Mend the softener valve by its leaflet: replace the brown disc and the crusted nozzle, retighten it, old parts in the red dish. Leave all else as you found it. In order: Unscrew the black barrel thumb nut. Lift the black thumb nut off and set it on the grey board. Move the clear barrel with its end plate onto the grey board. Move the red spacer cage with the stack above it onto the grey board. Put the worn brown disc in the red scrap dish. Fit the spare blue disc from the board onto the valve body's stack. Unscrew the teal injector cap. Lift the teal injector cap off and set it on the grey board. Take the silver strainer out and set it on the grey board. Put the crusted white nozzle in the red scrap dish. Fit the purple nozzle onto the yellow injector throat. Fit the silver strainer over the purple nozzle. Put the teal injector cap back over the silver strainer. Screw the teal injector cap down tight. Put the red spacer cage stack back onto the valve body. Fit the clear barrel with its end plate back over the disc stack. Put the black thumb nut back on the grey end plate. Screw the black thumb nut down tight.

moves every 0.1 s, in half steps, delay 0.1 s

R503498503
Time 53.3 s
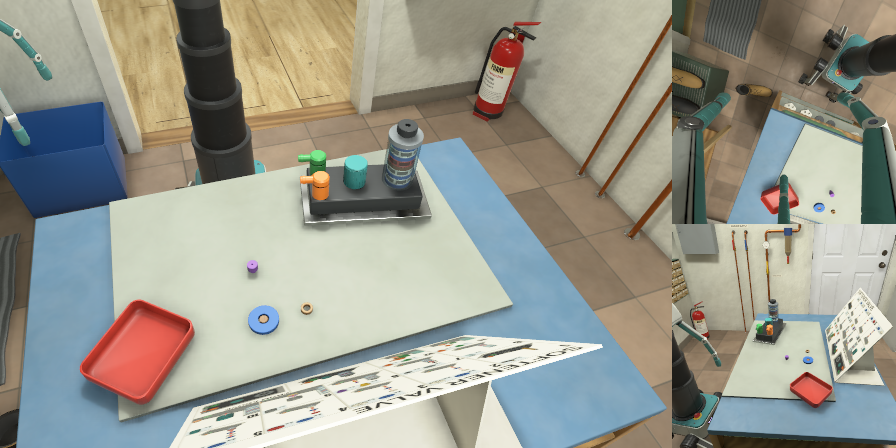C549 R376618405500600500598500520175t500404700i583548700m417548700e300555450

B501505503
B503518512
B506534523
B508547530
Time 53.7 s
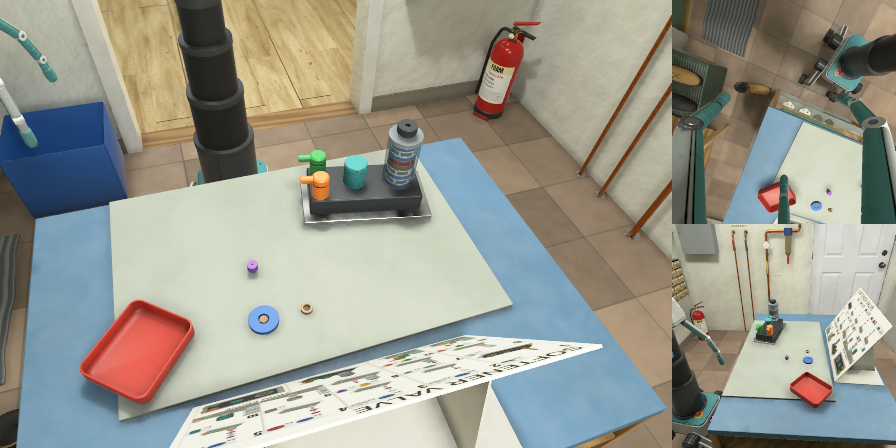C549 R388619403501600500597499524175t500404700i583548700m417548700e310555445

B508550531
B507544528
B505528520
B503510509
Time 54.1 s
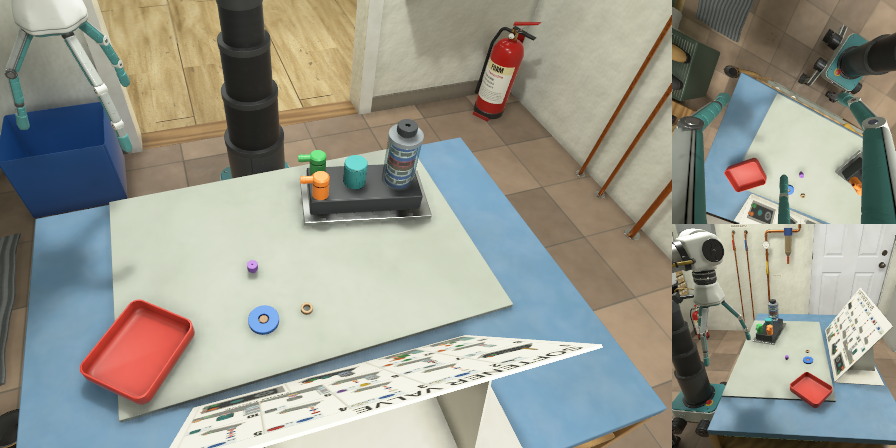C549 R419617403499600500595501531175t500404700i583548700m417548700e335556437

hold
hold
hold
hold
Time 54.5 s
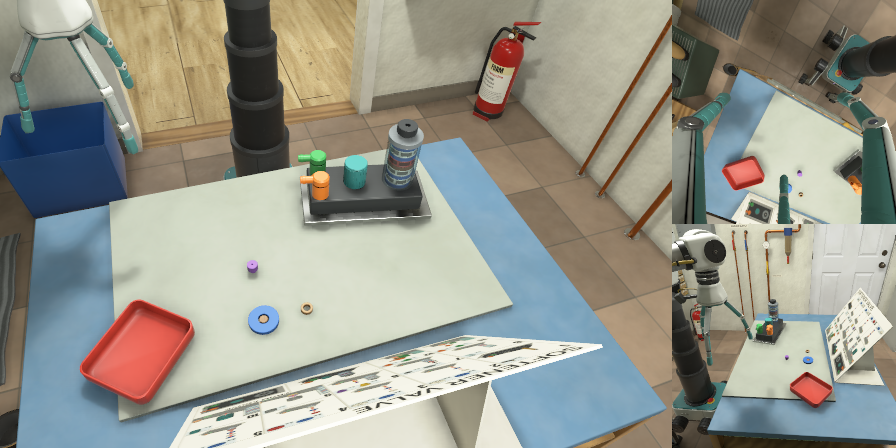C549 R412618401500600500595499531175t500404700i583548700m417548700e332554438

hold
hold
hold
hold
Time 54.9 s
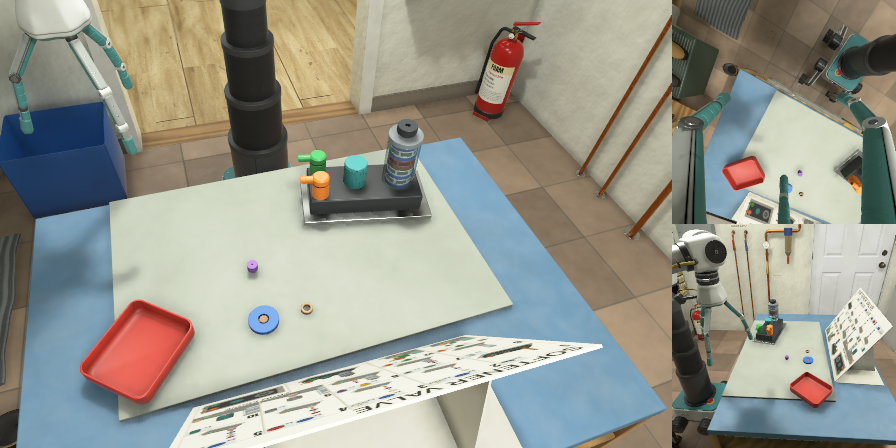C549 R414618402500600500595500531175t500404700i583548700m417548700e334555437

hold
hold
hold
R503498503
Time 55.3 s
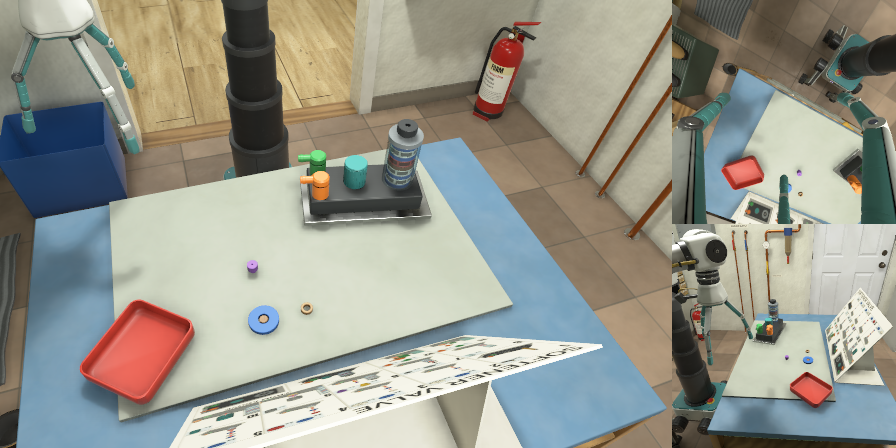C549 R414618401500600500595500531175t500404700i583548700m417548700e334555437

R518498505t500506500i495497500m505497500
R535496505t500512500i490494500m510494500
R555496508t500512500i490494500m510494500
R568496510t500511500i491495500m509495500
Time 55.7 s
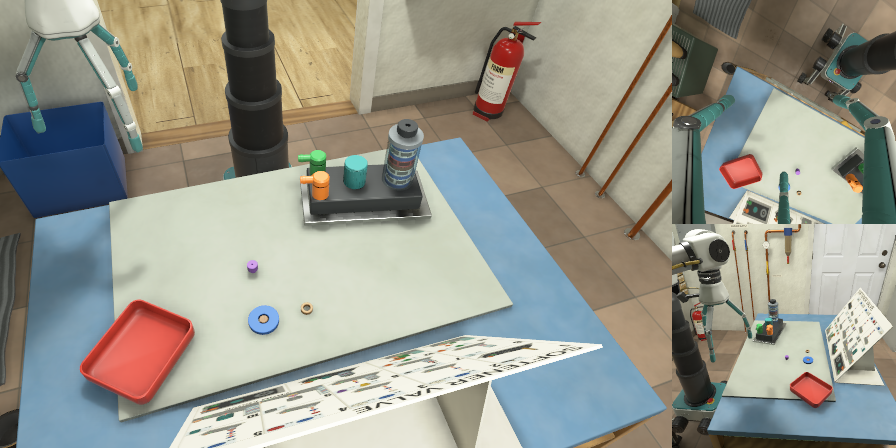C549 R420618402500600500595500531155t500416700i573542700m427542700e337558434

R579496510t500511500i490495500m510495500
R586496512500498500500t500511500i490495500m510495500
R592496512t500511500i491495500m509495500e571532446
R596498514500498500500t500511500i491494500m509494500e573512444
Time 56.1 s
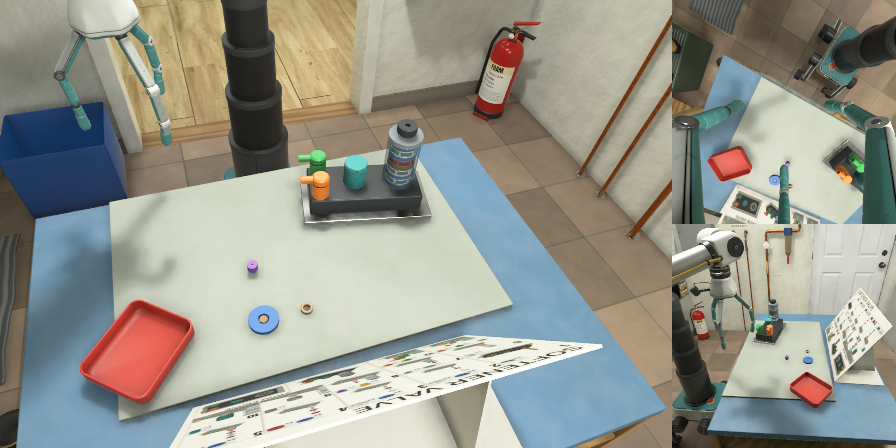C549 R435618404500600500595500532128t500431700i561536700m439536700e350566424

R599496514500498500500t500511500i491494500m509494500e571492441
R599496514500496500500t500511500i490494500m510494500e573490444
R599496514t500511500i490494500m510494500e578494448
R599496514499496499500t500511500i490494500m510494500e579490452
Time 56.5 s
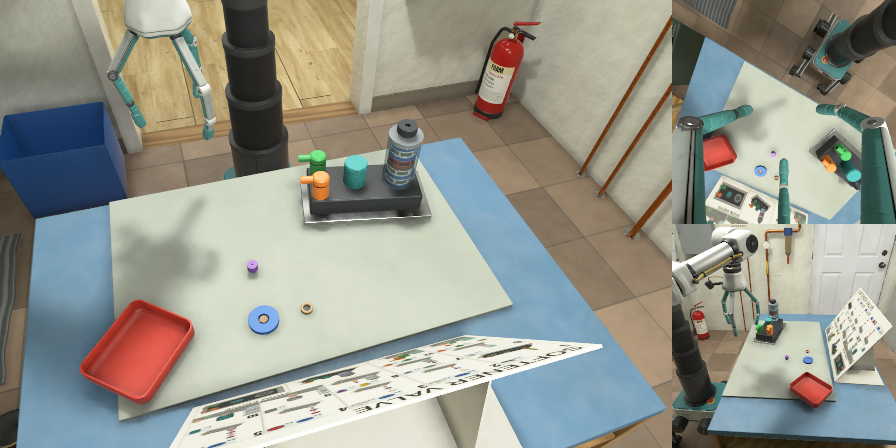C549 R450617405500600501594500533103t500443700i550529700m450529700e365565413

R599496514t500512500i490494500m510494500e583492457
R597496512499496499500t500512500i490494500m510494500
R597498515t500512500i490494500m510494500e588502468
R596496514500496500500t500512500i489494500m511494500e586486468
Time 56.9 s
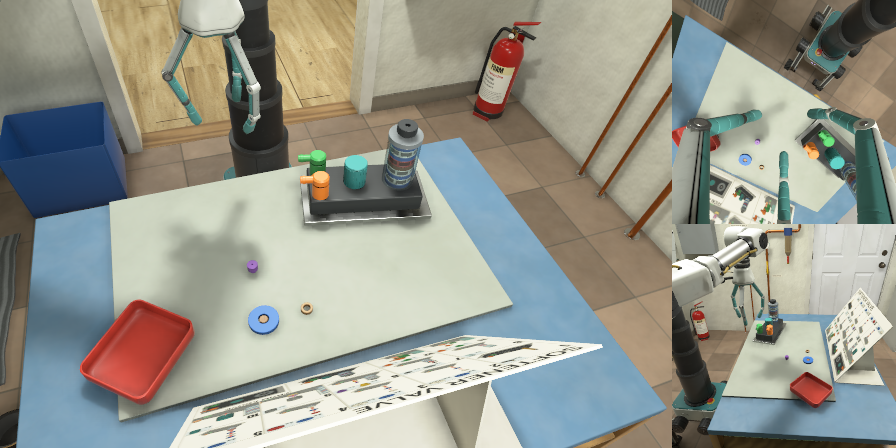C549 R467617407500600500594500535073t500459700i538522700m462522700e381564406

R597498515t500512500i489494500m511494500e586482471
R597496512499496499500t500506500i491495500m509495500
R599498514t500504500i495497500m505497500
R597496512499496499500t500504499i496498499m504498499
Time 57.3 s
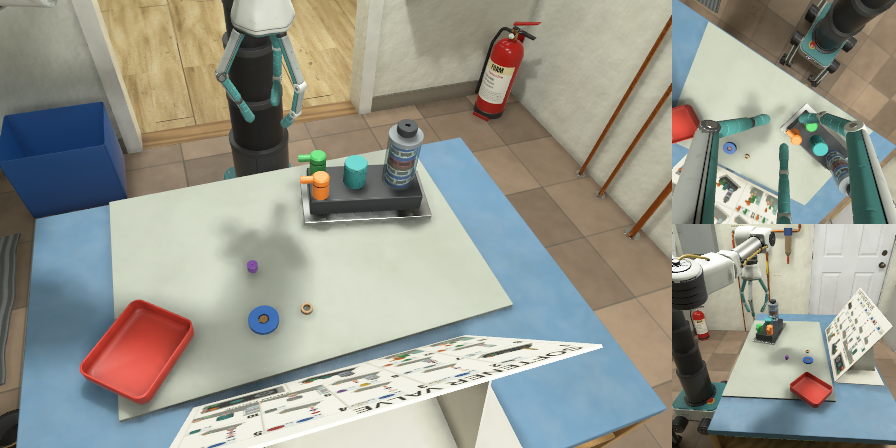C549 R484617409500600500593500537049t500469700i527515700m473515700e398562401

R597496515t500501500i499500500m501500500
R597496515500496500500
R597496515t500499500
R597498512
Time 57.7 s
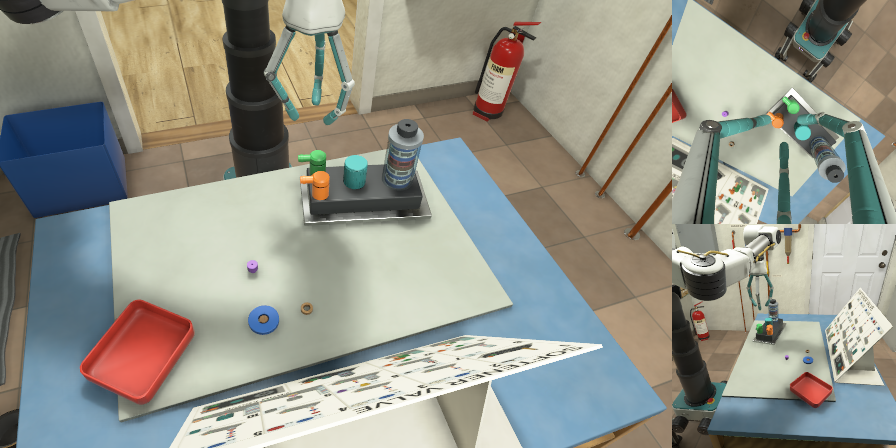C549 R503617412499600500592500539047t500471700i526515700m474515700e415562401

R597498512499498499500
R596498514
R593496513499498499500
R589496512499498499500
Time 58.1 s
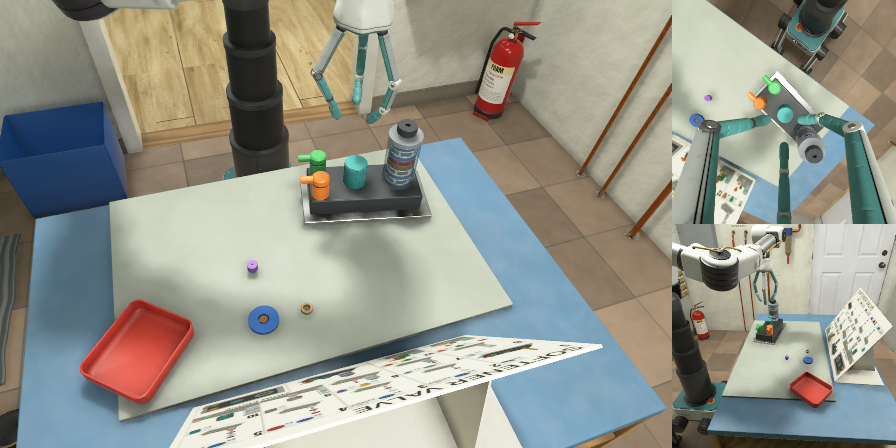C549 R517617413499600500592500540047t500471699i526515700m474515700e431561403

R582496510
R572496512
R559498510
R546498508
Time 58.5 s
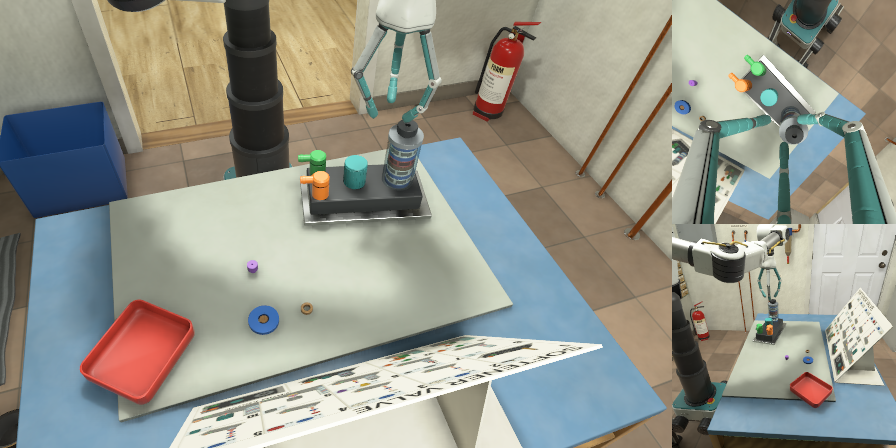C549 R531616415500600500591500540047t500471699i526515700m474515700e443559406

R528498506
hold
R503498503
hold
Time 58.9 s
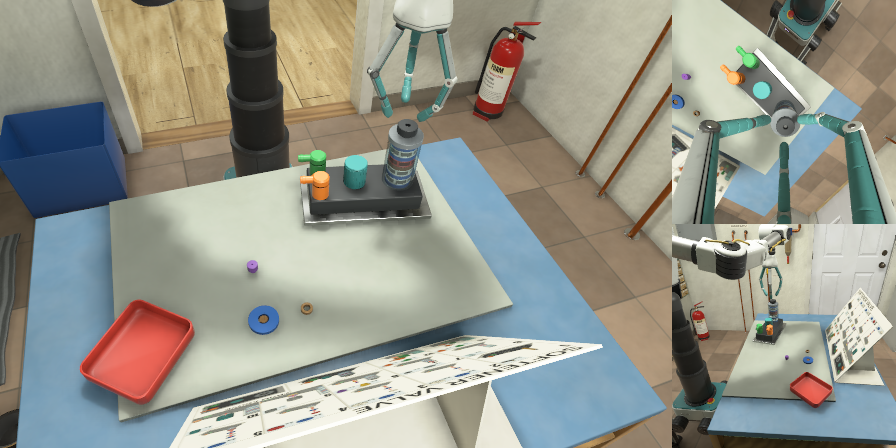C549 R534616415500600500591500540047t500471699i526515700m474515700e446558407

hold
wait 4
R503498506
hold
hold
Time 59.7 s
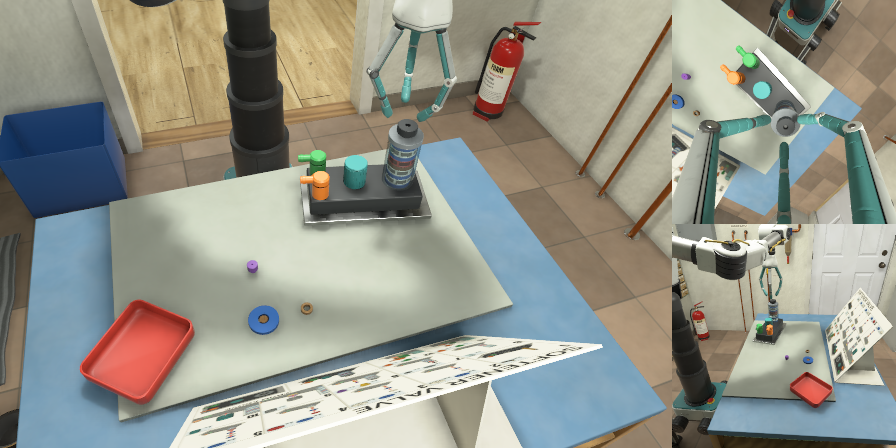C549 R534616415500600500591500540047t500471699i526515700m474515700e446558407

R503498503
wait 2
R510510502500494500500
R516522499500490500500
R517536498500488500500
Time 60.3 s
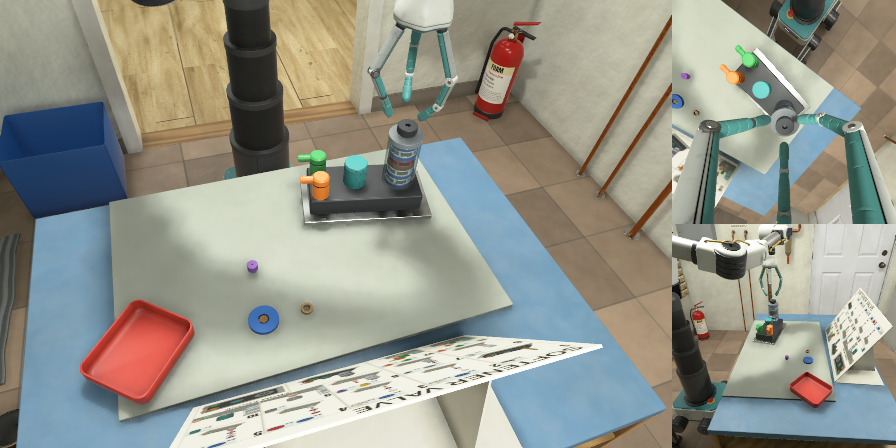C549 R535617415500600500591500542047t500471699i526515700m474515700e447559407

R511542497500490500500
R506540500
R503530503
R501518504
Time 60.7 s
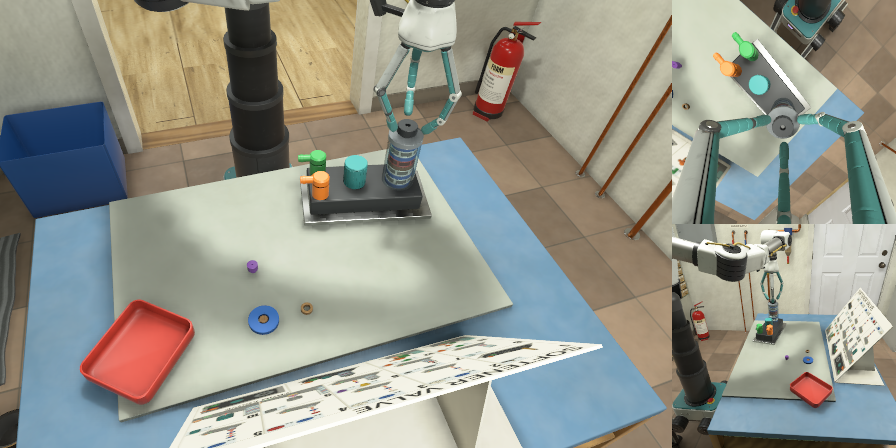C549 R537625414500600500588500547047t500471699i526515700m474515700e448561409

hold
hold
hold
Rt500502500i497498500m503498500
Rt500505500i495497500m505497500
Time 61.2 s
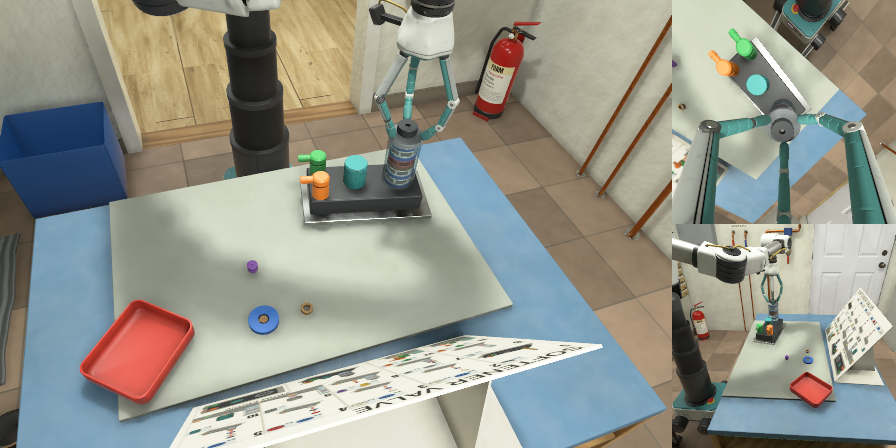C549 R537626415500600500588500547046t500471699i525515700m475515700e448562409

hold
Rt500504500i495497500m505497500
Rt500504500i496497500m504497500
Rt500501500i499499499m501499499
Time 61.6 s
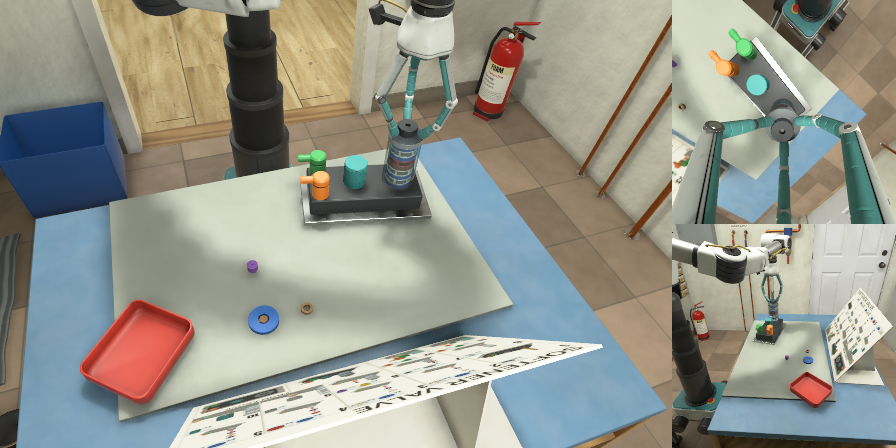C549 R537626415500600500588500547034t500476699i520512700m480512700e448562409

Rt500505499i494496498m506496498
Rt500509497i490494496m512493496
R501498501500498500500t500507498i492496498m509495497
R501498501500486500500t500508497i491495497m510494496
R503498503500472500500t500509497i489494496m512493495
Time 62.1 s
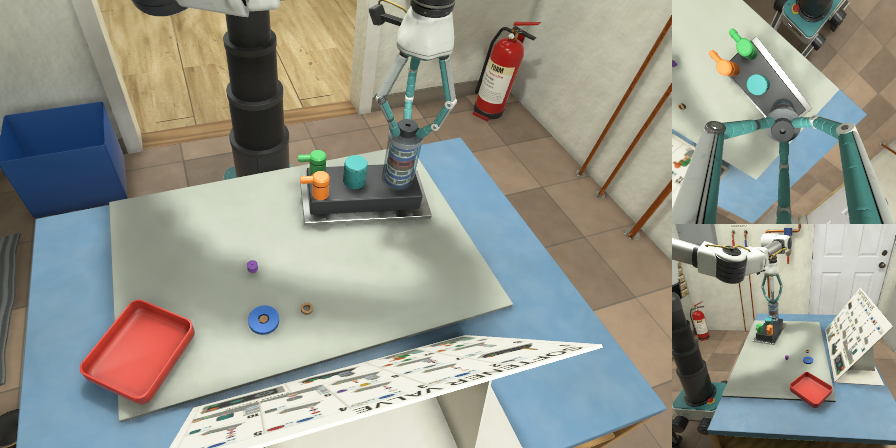C549 R537626414500600500587500549029t500478699i517510699m482511699e448562409

R503498503499456501500t500510497i488493496m513492496
R503498503499444501500
R503496503500432500500m513493496
R501498501500420500500t500512497i486492495m515492495
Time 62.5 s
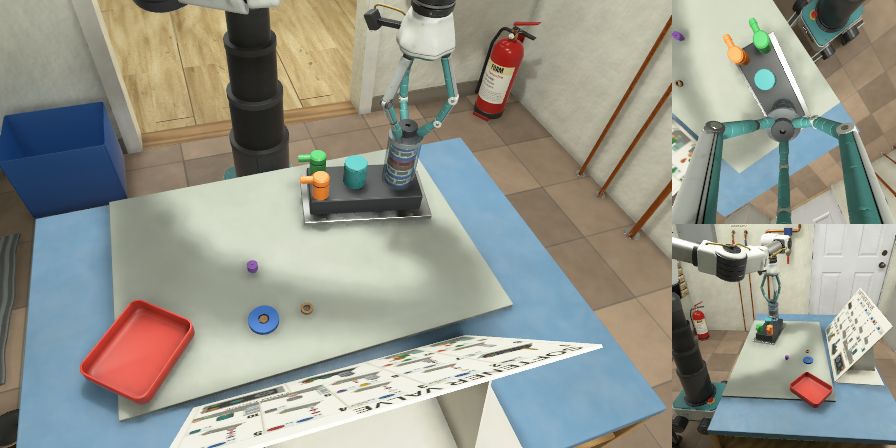C549 R537626415500600500564500577028t500478698i517509698m482510699e448560408

R501498501500408500500t500514496i484491494m517491494
R503496503500404500500t500515496i482489493m518489493
R503498503500430500500
hold
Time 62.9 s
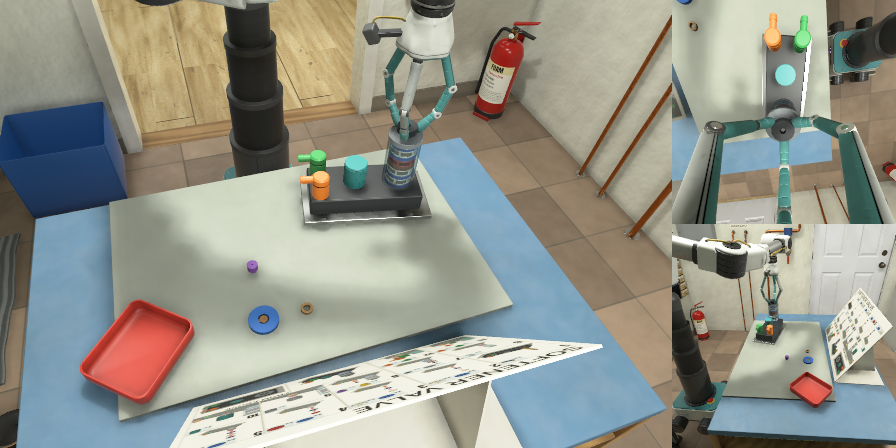C549 R536626415500600500520500598028t500478698i517509698m483510699e448558407

R503498503499488499500
hold
hold
R503496503500452500500
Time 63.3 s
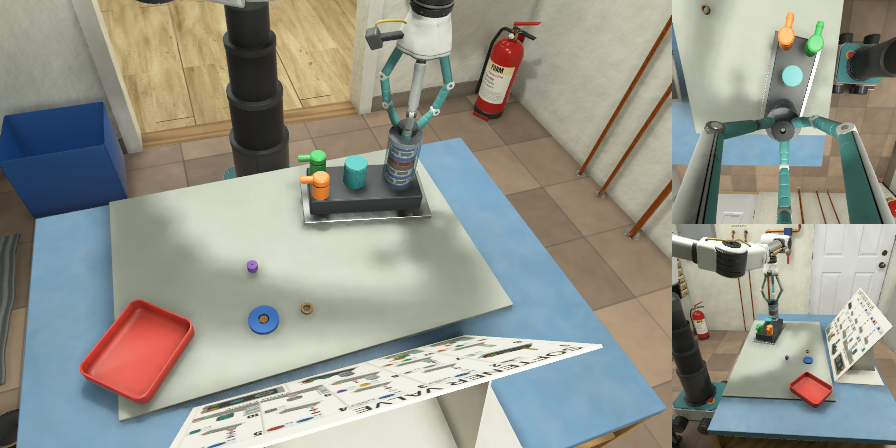C549 R536626415500600500517500599028t500478698i517509698m483510699e448558407

R503496503500404500500
R503496503500368500500
R503498503500360500500
R504496504500356500500
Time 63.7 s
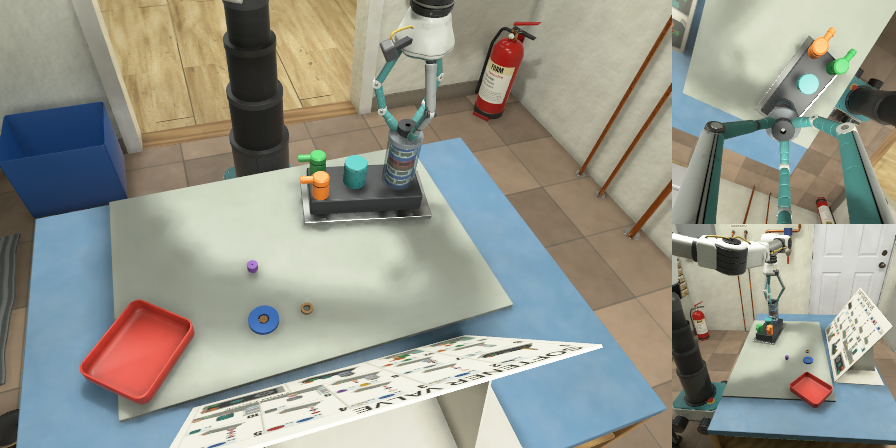C549 R536626414500600500453500588028t500478698i517509698m483511699e448555407

R504496504500356500500
R504496504500356500500
R504498504500356500500i480489492m517487493
R506496506500356500500e499494499
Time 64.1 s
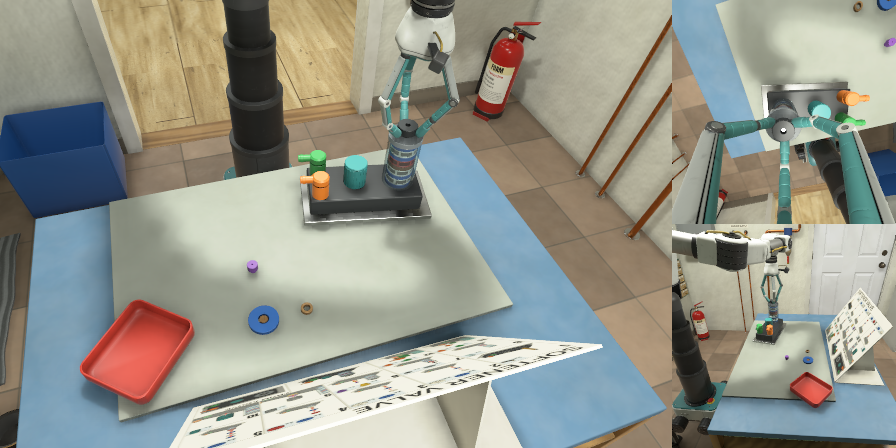C549 R536626414499600500401499511028t500479698i517510698m483511699e448552406

R506496506501354499500
R504498507501354499500
R504498507500354500500
R504496507500356500500
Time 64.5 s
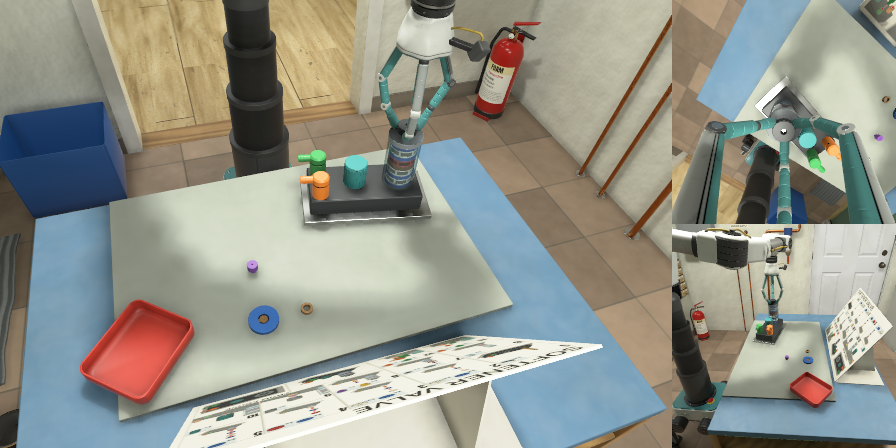C549 R536626414500600500428499431028t500480698i516511698m482511699e448550406

R504496507500356500500t500513496i482487492
R501496507500356500500
R501496507500356500500
R501496507501356501500m520488493
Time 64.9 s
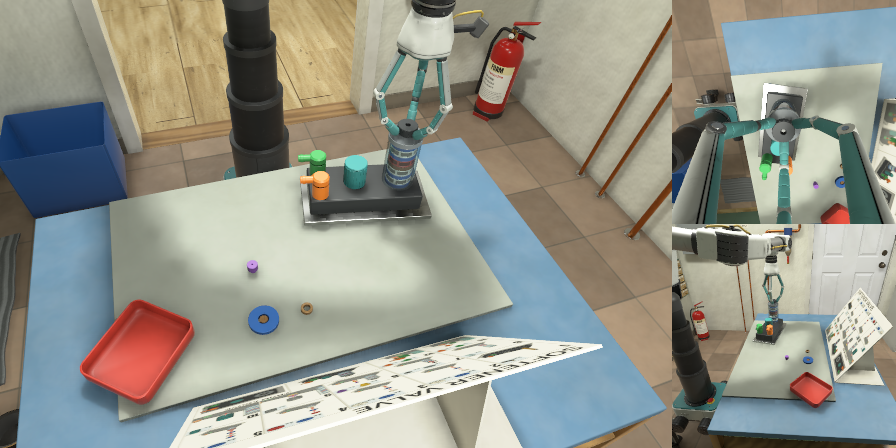C549 R537626414500600499495499400028t500480698i516511698m482511699e448548405

R501496507501354501500
R501496507501354501500
R500496506501362499500
R501498504501404499500
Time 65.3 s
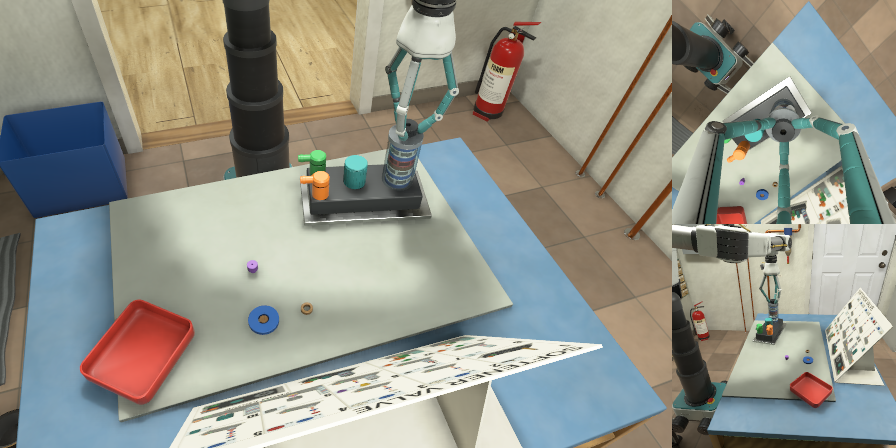C549 R537626414500600500573500431028t500479698i515511698m481511699e449546405

R501498504500450500500
Rt500510497i486488494m517490494
Rt500509498i489489496m515492495
Rt500511497i487488494m518491494
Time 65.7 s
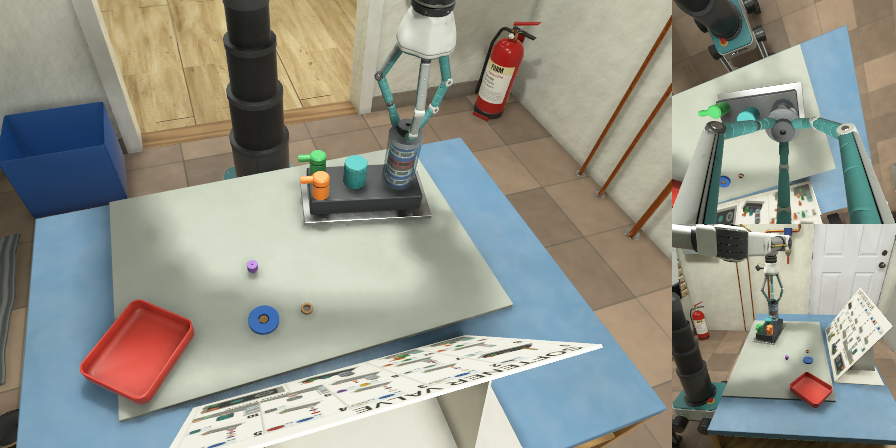C549 R537626414500600500586500449028t500479699i516510698m481511699e448546405

Rt500509498i489491496m514493496
Rt500503499i496497499m505497499
R500498506500502500500t500499500i500501500m499500500
Rt500499500i501501500m499500500
R500498503500512500500t500498500i502501500m498500500
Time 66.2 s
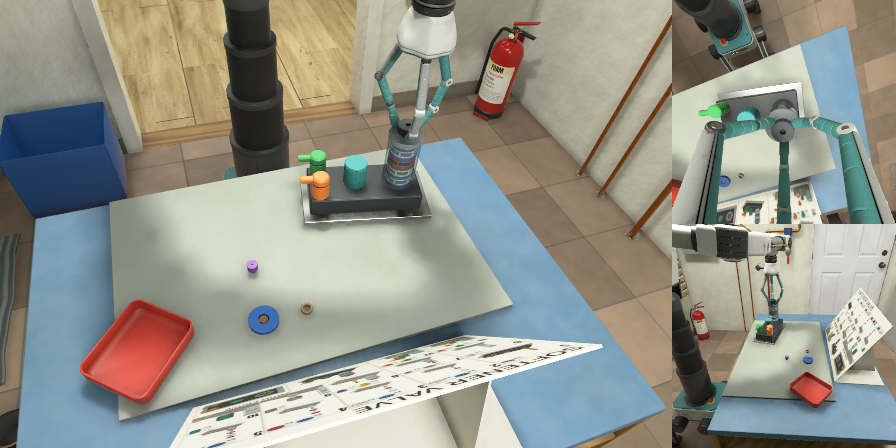C549 R537626415500600500586500448032t500477699i517511699m480512700e448546405

R500498503500552500500t500498500i502501500m499500500
R501498501500596500500i502501500m498500500
R501498501500628500500
R501498501500640500500e500516503
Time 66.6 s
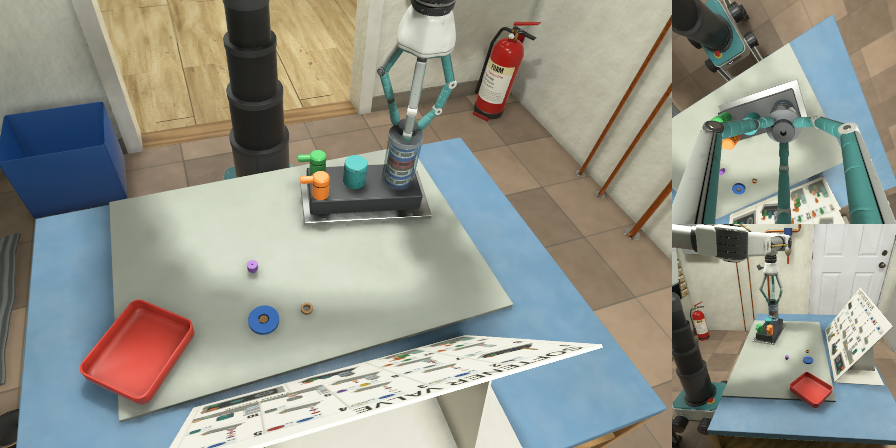C549 R537626414500600500554500416036t500475699i519512699m478512700e448546405

R500498503500644500500t500499500i502501500m499501500
R500498503500646500500i503501500
R501500501500646500500t500498501i503501501
R501500504500646500500i503501501
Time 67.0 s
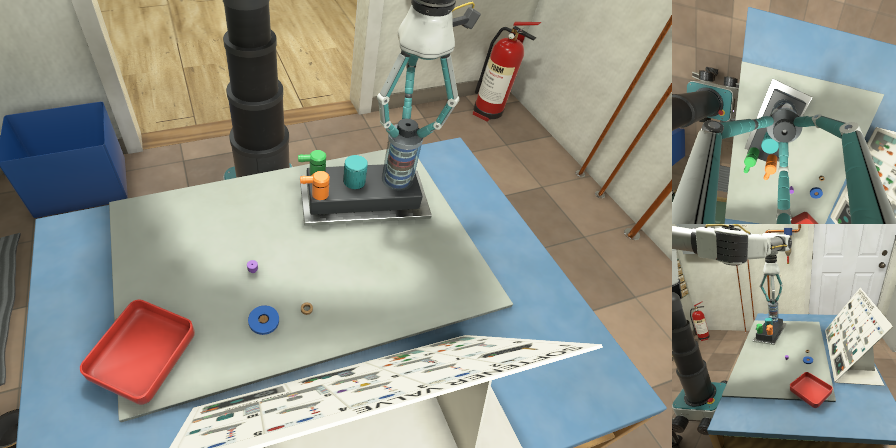C549 R537626414500600500470500405039t500474699i521513699m477513700e448549405

R501498504500644500500
R500498503500644500500
R501498501500644500500
R501498501500646500500
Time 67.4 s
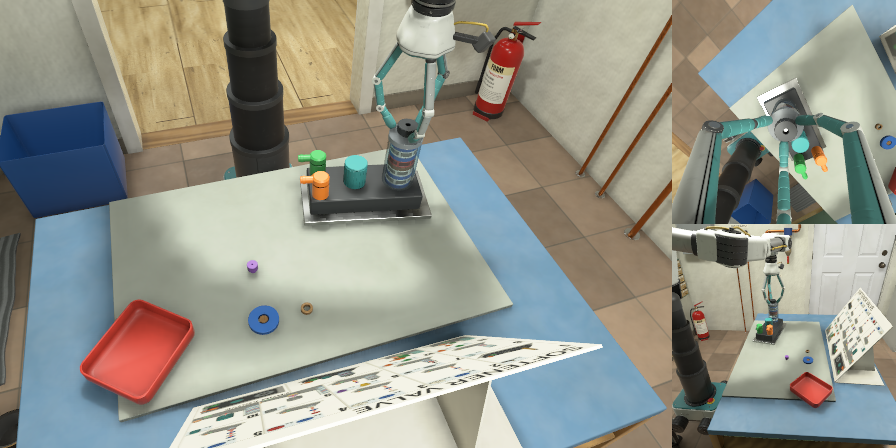C549 R537626415500600500412500452041t500473700i523514700m477513700e448550406

R503498503499646501500
R501498504499644501500e501518504
R501498504499644501500
R501498501500644500500
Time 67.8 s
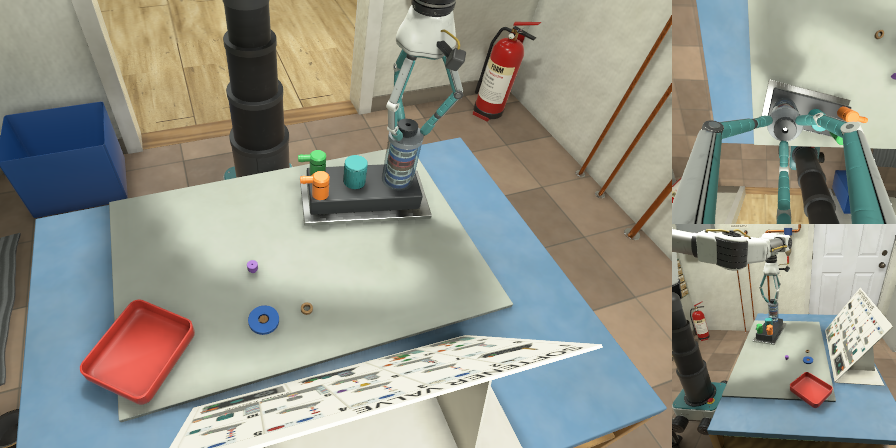C549 R537626415500600500407500536041t500473700i523514700m477513700e448553406

R501498501500646500500
R500500503500646500500
R501498504500644500500
R501498501499644501500
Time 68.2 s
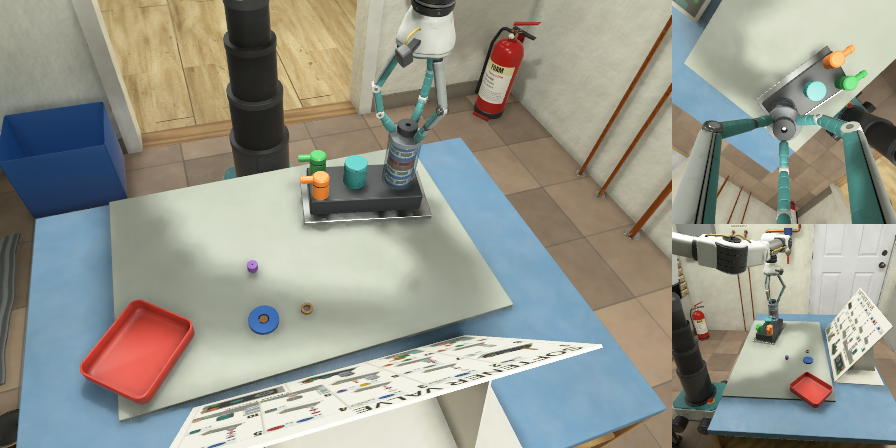C549 R537626415500600500468500595041t500473700i523514700m477513700e448556407

R501498501499644501500
R500500503500646500500e503526509
R501500504500644500500
R500498503500636500500
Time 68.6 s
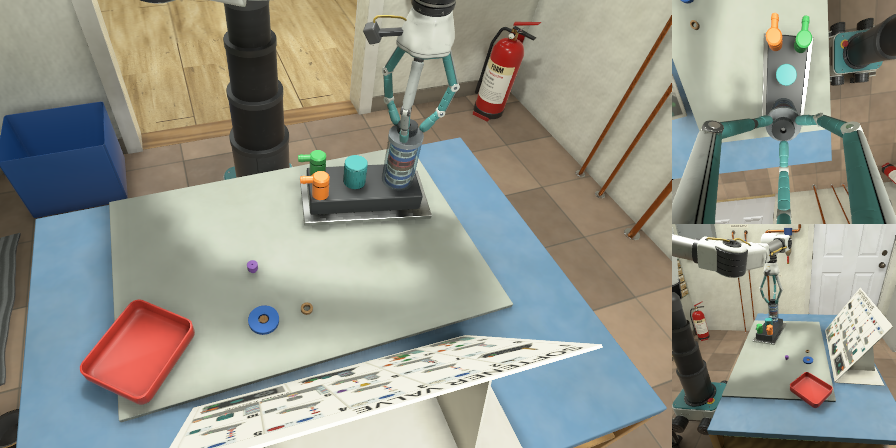C549 R537626415500600500561500579041t500473700i523514700m477513700e448559408

R503498503500596500500
R501498501500550500500
R501498504500516500500
hold
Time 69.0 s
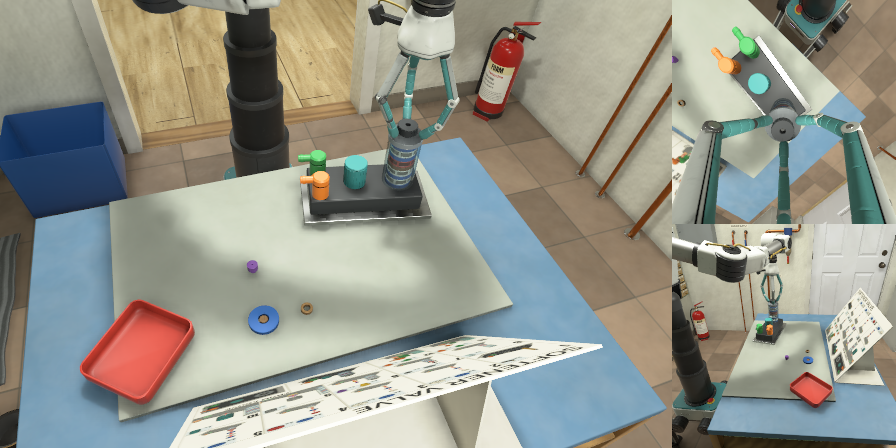C549 R537626414500600500588500547041t500473700i523514700m477513700e448561408

hold
Rt500503500i498498500m503498500
R501498501500498500500t500506500i496497500m505497500
Ri496497500
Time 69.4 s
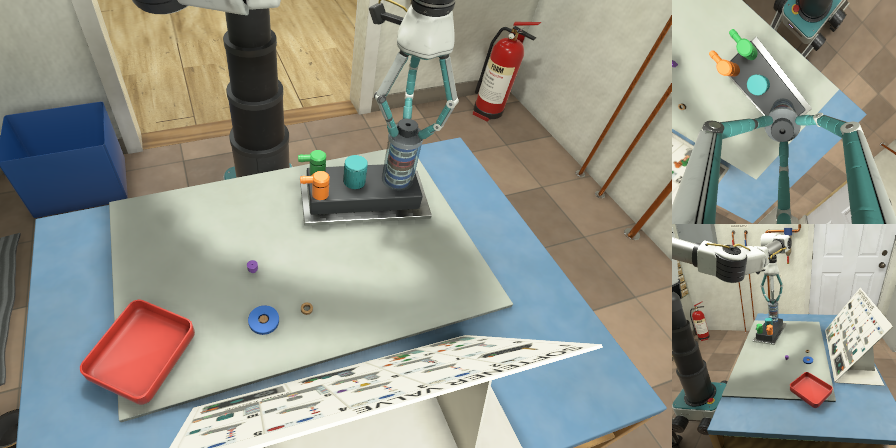C549 R537626415500600500588500547036t500476700i521512700m479512700e448561408

R501498501500490500500t500501500i499500500m501500500
R503498503500450500500t500505498i494497498m506497498
R503498503499404501500t500510496i489494496m513493495
R503498503500370500500t500508498i492496498m509495497
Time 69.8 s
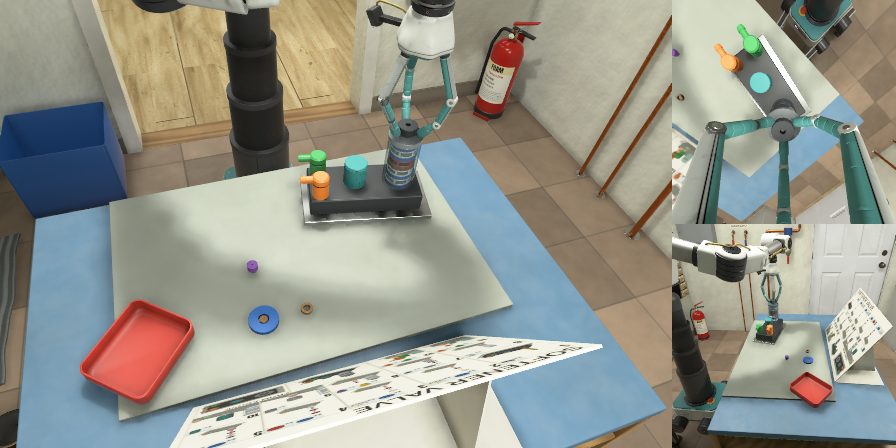C549 R537626414500600500574500568030t500478699i517510699m481510699e448560408

R503498503500358500500t500508498i493496498m509495497
R501496504500356500500t500509498i491495497m511494497
R501498504499356499500t500511497i488493496m512493496
R503496503500356500500
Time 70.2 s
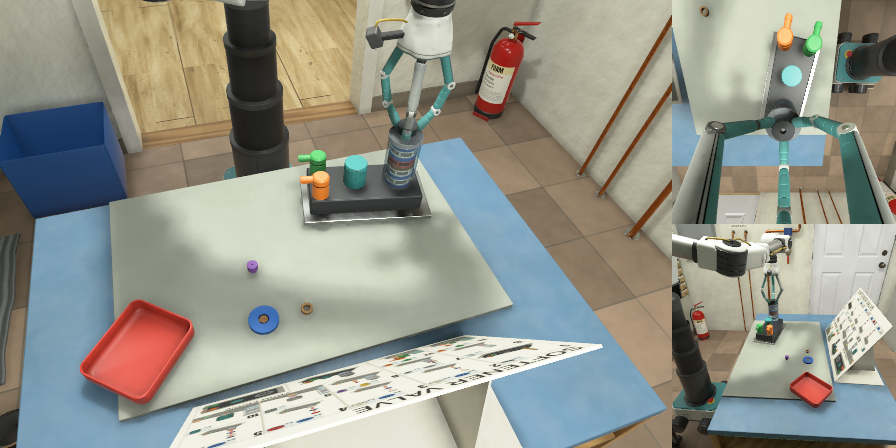C549 R536626414500600500486500599029t500478699i518510699m483511699e448556407

R503498503500354500500t500512496i487493495m513492495
R504498504500354500500t500513496i485492495m515490495
R504496504500354500500t500515495i482490493m517489493
R503496506500356500500i481489493m517487493e500490497
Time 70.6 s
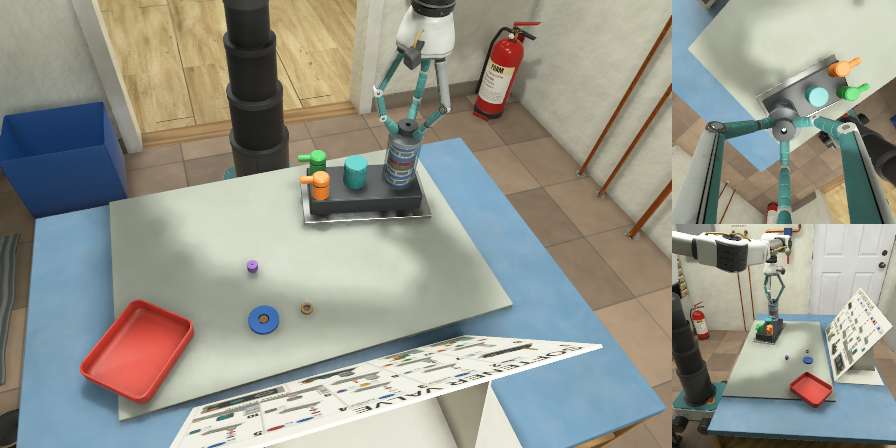C549 R536626414500600500415500553028t500479698i518510698m483511699e448553406

R503496506500356500500
R503496506501354499500
R503496506501354499500
R503496506500354500500
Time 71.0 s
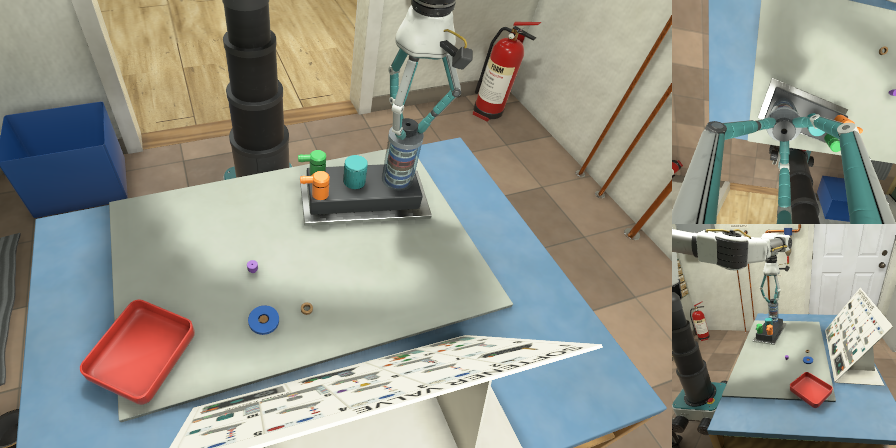C549 R536626414500600500402500479028t500480698i517511698m483511699e448551406

R503496506500354500500
R503496506500354500500
R503496506501356499500
R503496506500356500500
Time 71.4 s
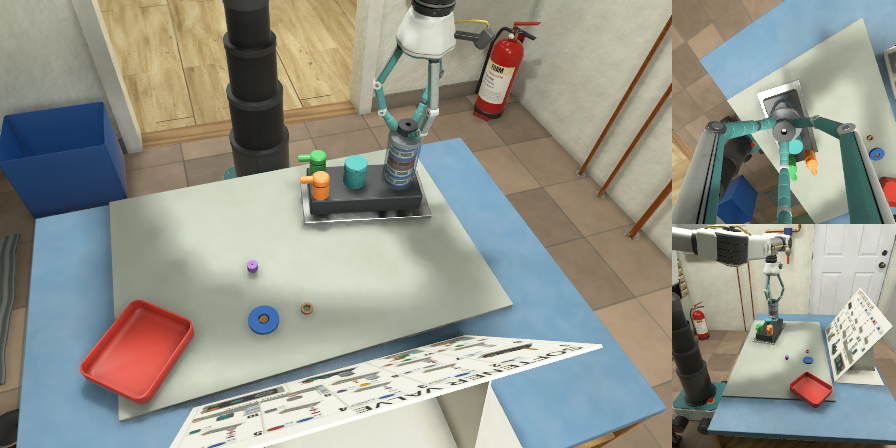C549 R537626414500600500463500407028t500480698i517511698m482511699e448548405

R503496506500356500500t500513496m519487492
R503496506500354500500
R503496506500354500500
R501496504501354501500i484487493m521488492
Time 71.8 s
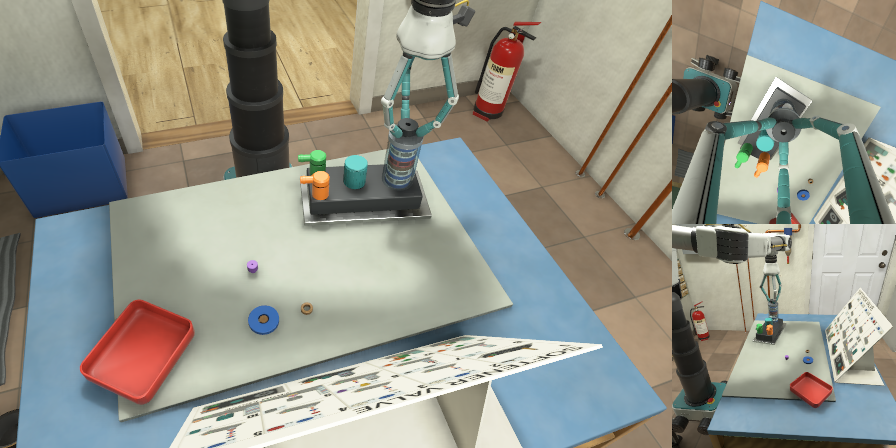C549 R537626414500600499547499412028t500480698i516511698m481510699e448546405

R501496504501362501500
R501496504501404501500
R501496504500450500500
hold
